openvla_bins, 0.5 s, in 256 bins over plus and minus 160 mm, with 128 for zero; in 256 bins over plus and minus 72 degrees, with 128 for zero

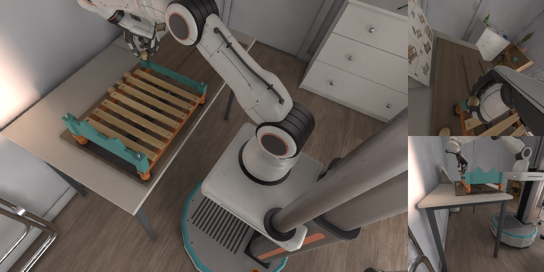R -259 -362 1013, -9 54 84, 91 -29 28, 28, tips 20 40 177, 34 89 178, 9 90 178, -13 58 85, -30 58 76. Base. Camera 1617, 8 -53 -84

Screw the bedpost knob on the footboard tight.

128 128 127 135 87 64 66 128 124 128 128 130 128 128 130 128 128 128 129 128 128 129 128 128 128
